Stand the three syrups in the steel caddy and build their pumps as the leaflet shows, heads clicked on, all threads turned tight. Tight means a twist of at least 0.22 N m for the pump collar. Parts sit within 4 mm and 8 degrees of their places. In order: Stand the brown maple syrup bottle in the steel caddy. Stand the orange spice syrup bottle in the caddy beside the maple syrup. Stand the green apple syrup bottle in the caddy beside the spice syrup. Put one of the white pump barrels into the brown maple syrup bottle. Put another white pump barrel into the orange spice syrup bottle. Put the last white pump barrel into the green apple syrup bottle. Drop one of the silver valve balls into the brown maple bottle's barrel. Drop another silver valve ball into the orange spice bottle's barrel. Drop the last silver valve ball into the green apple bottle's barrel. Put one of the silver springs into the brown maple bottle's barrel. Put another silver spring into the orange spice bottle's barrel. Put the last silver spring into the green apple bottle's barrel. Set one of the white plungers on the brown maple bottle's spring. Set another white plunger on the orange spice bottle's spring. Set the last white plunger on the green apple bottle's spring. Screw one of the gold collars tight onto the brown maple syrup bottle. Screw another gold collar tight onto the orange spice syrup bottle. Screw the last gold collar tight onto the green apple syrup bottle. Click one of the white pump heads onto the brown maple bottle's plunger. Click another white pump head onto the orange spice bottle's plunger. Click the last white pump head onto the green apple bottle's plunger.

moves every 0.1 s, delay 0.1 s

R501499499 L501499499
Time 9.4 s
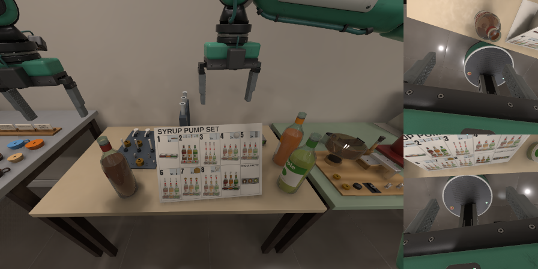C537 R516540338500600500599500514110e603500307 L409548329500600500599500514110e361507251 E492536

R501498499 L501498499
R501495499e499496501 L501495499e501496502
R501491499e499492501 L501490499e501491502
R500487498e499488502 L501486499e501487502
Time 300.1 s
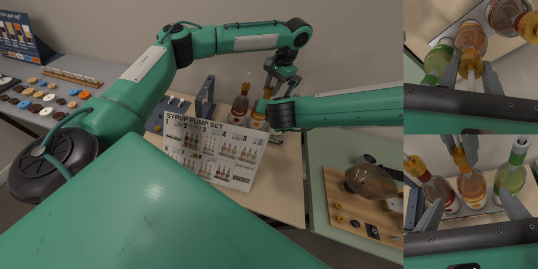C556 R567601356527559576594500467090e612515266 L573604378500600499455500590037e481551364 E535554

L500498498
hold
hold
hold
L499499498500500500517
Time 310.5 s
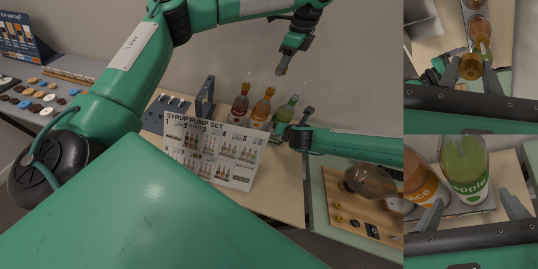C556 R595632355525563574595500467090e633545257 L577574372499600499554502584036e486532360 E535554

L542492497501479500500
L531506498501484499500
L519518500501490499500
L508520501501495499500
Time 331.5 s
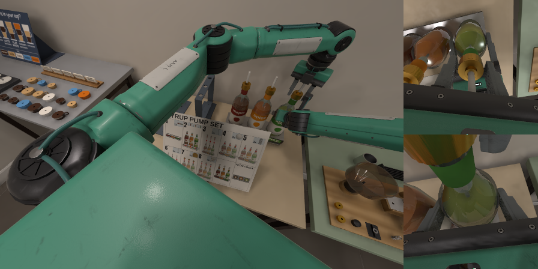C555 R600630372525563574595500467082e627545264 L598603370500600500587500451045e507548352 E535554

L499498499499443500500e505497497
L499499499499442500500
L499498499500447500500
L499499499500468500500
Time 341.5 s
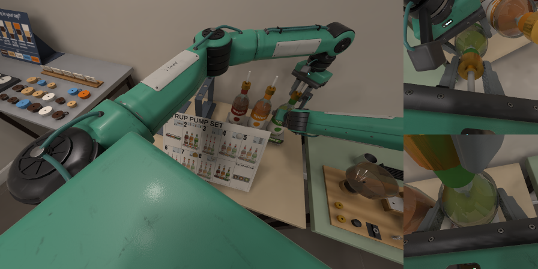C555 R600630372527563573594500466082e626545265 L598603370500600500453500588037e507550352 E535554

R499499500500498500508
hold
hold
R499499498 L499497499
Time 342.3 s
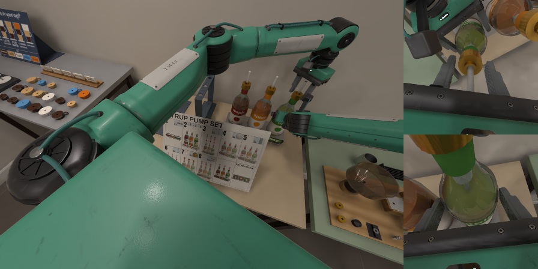C556 R598630367525563573595500468090e629544261 L598597370500600500454500589048e507547351 E535554

R489499468501498500500 L494449501500496500500e501474495
R489499467501495500500e517507480 L489447504500492500500
R491500462500487501500e529518461 L479454509500486500500
R492500458500479501500e535525446 L470468513500479500500
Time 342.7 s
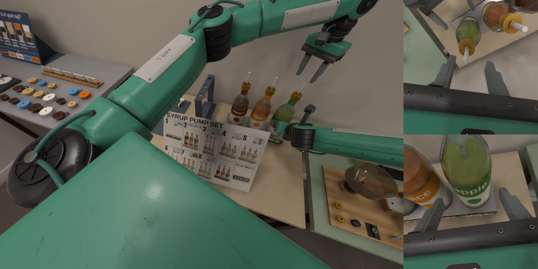C555 R594630352517563576597500477090e638548250 L593576372500600500443500582048e504536352 E535554

R493499454500475500500e534525437 L460485517500471500500
R493498453500474500500e528519437 L452497522500465500500
R493499459501476500500e519512447 L447508524499463501500
R494498468501481500500e512505460 L447513525499462501500
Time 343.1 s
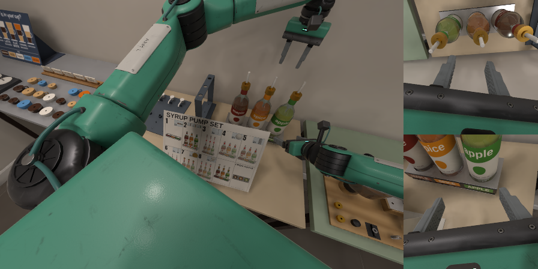C555 R591630333489563577599500514090e650556224 L574574382500600500410500544048e484534361 E535554

R496500477500487500500e507502475 L447516525499461500500
R497499486500492500500e503499487 L447515525499461500500
R497499493500496500500e501499496 L446515525499461500500
Re500499501 L447514524500461501500
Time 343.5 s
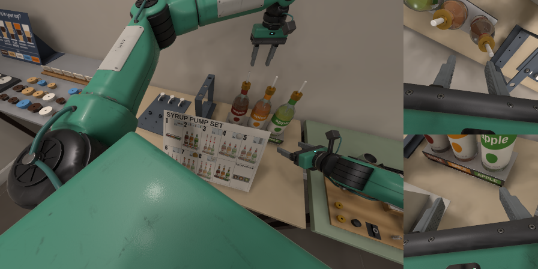C555 R591630326479563575596500527090e652556216 L551581393501600500401501486048e462538367 E535554

L448514523500462501500
L448514523499462500500
L448515524499461500500
L448514524500461501500e464507498
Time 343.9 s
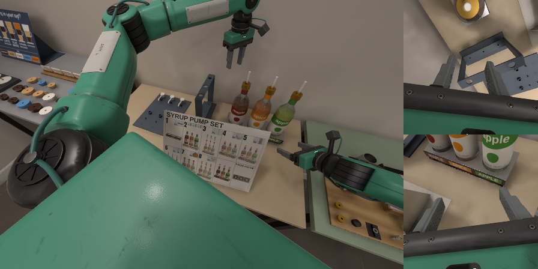C555 R591630326479563575596500527090e652556216 L528587403501600500426500433048e443542368 E535554

L449514523500462501500e465506496
R500500499 L448514524500461500500e466507495
L448514524499462500500e469508494
L448514524499462500500e471508493
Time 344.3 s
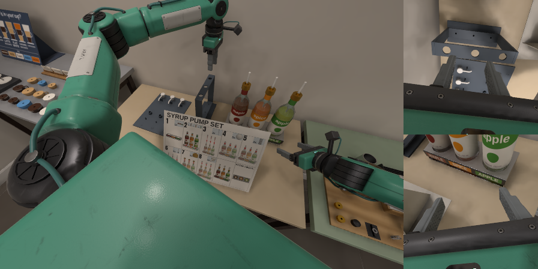C555 R591631326479563575596500527090e652556216 L506594414500600500475500403048e427546366 E535554

L448515524500461500500e472508492
L449514523500461501500e477509493
L448513523500461501500e478507492
L449514523500462500500e481507493
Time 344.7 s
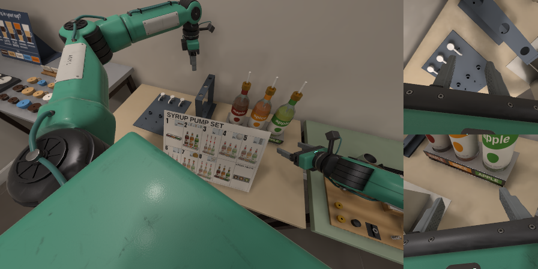C555 R591631326479563575596500527090e652556216 L483601425500600500534500406048e414549362 E535554

L449514524500462500500e485506494
L448514524500462500500e488505495
L449514524500462500500
L451516523500462500500
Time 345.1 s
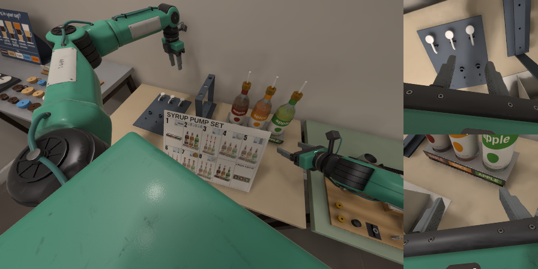C555 R591630326479563575596500527090e652555216 L460607435501600499581499441048e408551359 E535554

L452522522500464501500
L455529520500467501500
L462537517501471500500
L470544513501477500500e508515504
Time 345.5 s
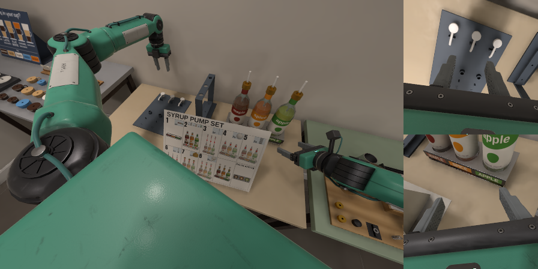C555 R591630326479563575596500527090e652555216 L440620445501600499599499488048e407556358 E535554

L477551510500483501500e515518506
L485553507500488500500e518522506
L491551503501492500500e516523505
L495544501501496500500e517521505
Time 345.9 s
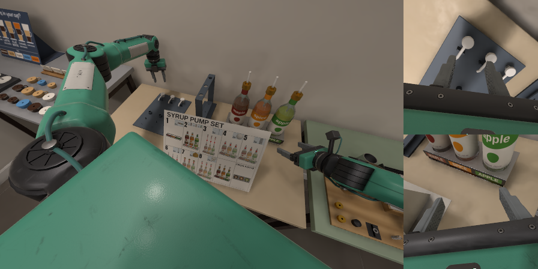C555 R591630326479563575596500527090e652556216 L432644448500600499600500509048e412565360 E535554

L499530499
L501517498
L501507498
hold
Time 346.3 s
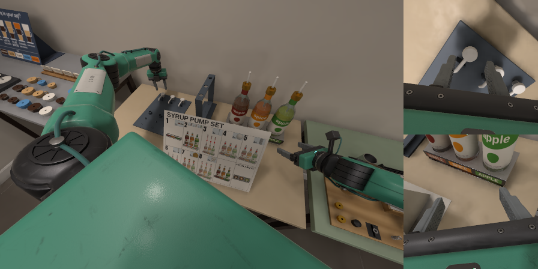C555 R591630326479563575596500527090e652556216 L432654448500600500600500509048e416570361 E535554

hold
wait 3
R501499498 L502497498
hold
hold
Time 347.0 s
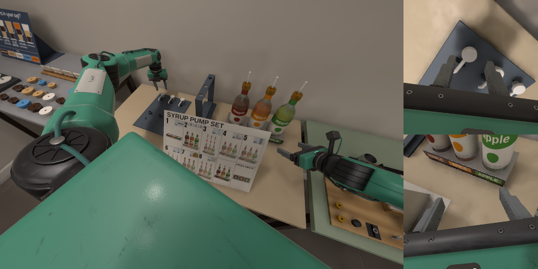C555 R591630326479563575596500527090e652556216 L432654448500600500600500509048e415570361 E535554

R500500499
hold
hold
L499502498
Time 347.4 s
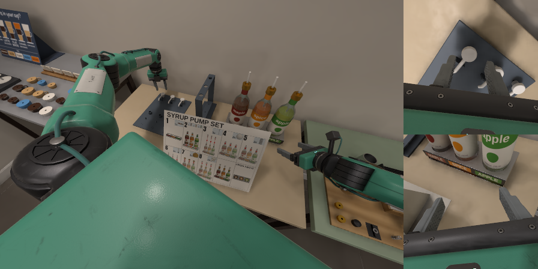C555 R591630326479563575596500527090e652556216 L432654448500600500600500509048e415570361 E535554

L498507497
L499513497
L500517497
L501517498
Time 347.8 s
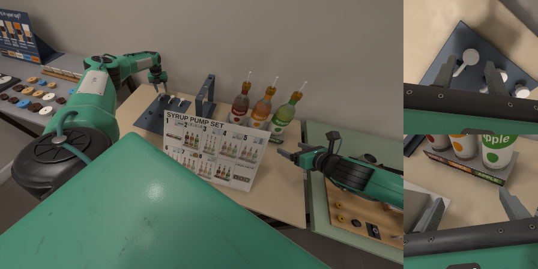C555 R591630326479563575596500527090e652556216 L432659448500600500600500509048e417573361 E535554

L500514498
L500510498
L500507499
L501503499
